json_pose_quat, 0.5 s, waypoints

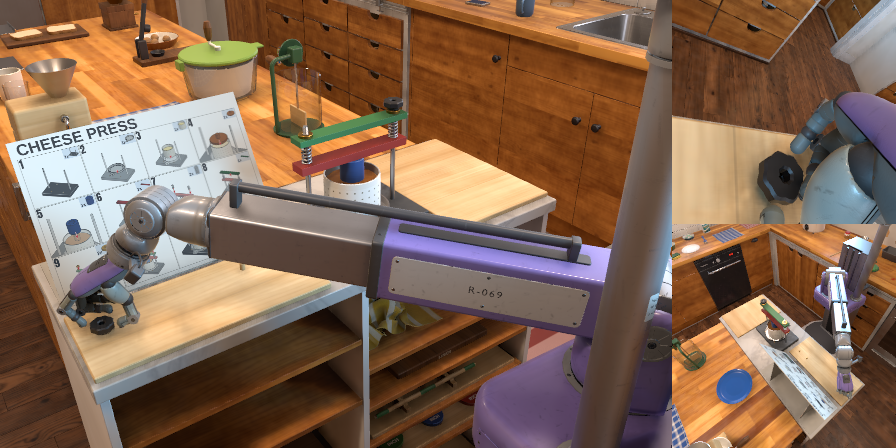R 556 617 18, 0 0 -100, 49 87 0, 27, tips 16 17 107, 16 80 106, 7 37 86, -8 31 78, -18 32 70. Camera -383 698 698, 76 -42 -50, -50 -87 -3
{"arm": {"position": [0.556, 0.617, 0.018], "rotation": [0.000, -0.254, -0.967, 0.002], "gripper": 0.027, "thumb": [0.016, 0.017, 0.107], "index": [0.016, 0.080, 0.106], "middle": [0.007, 0.037, 0.086], "ring": [-0.008, 0.031, 0.078], "little": [-0.018, 0.032, 0.070]}}

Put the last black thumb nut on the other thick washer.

{"arm": {"position": [0.555, 0.618, 0.013], "gripper": 0.021, "thumb": [0.017, 0.022, 0.105], "index": [0.017, 0.075, 0.105], "middle": [0.006, 0.036, 0.086], "little": [-0.018, 0.033, 0.070]}}
